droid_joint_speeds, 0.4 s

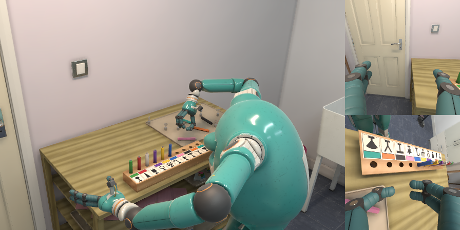R joints -13 79 27 126 114 -70 -30, 314 -308 115, 13 62 -77, 56 60 57, 26, tips 0 -23 129, 12 21 130, -12 20 130. L joints 65 103 -83 115 -99 -34 -87, 536 332 204, 83 -55 -5, -55 -83 -6, 126, tips 0 75 145, 12 -74 147, -12 -74 147. Torso joints 453. Base. Camera 102 1246 977, 16 -88 -45, -98 -19 3

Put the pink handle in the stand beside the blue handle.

[-0.15, 0.31, 0.02, 0.13, -0.71, -0.36, -0.98, 0.79, 0.000, 0.000, 0.000, 0.000, 0.000, 0.000, 0.000, 0.000, 0.000, -0.01, -0.01, -0.01, -0.01, 0.00, 0.00, 0.00, 0.00, 0.000, 0.000, 0.000, 0.000, 0.000, 0.000, 0.000, 0.000, 0.000, 0.003, 0.000, 0.000, 0.000]
